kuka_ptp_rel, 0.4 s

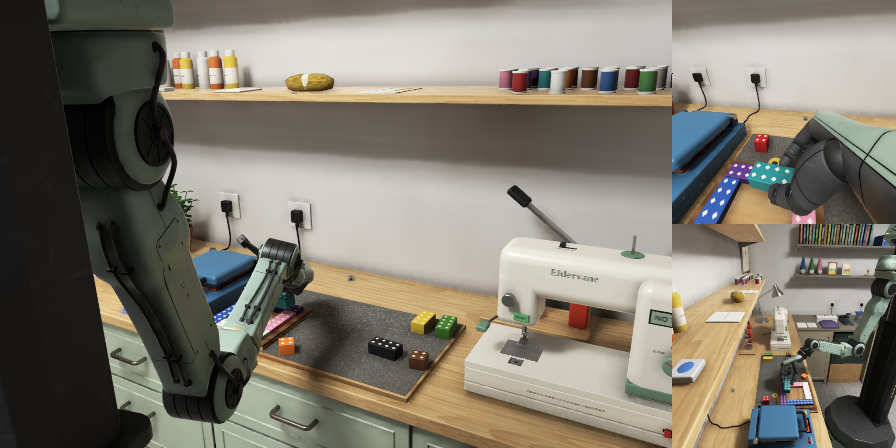R joints -4 13 96 13 -56 32, 723 131 84, 26 55 -80, 94 -32 8, 16, tips 19 32 149, 20 79 150, 9 54 76, -13 51 68. Torso joints 643. Base. Camera -400 -419 632, 90 31 -29, 31 -95 -4

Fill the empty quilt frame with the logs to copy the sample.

PTP_REL {A1 -1.39, A2 0.87, A3 -1.93, A4 3.38, A5 -0.15, A6 -5.05}
GRIP(0.7)
